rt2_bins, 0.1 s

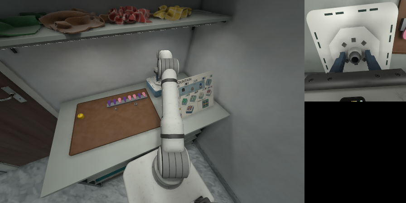R 715 -288 122, 0 0 -100, -5 100 0, 48. Base. Camera -3 117 706, 61 -28 -74, -41 -91 0

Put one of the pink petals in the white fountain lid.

0 128 131 140 128 128 128 143 128 128 128
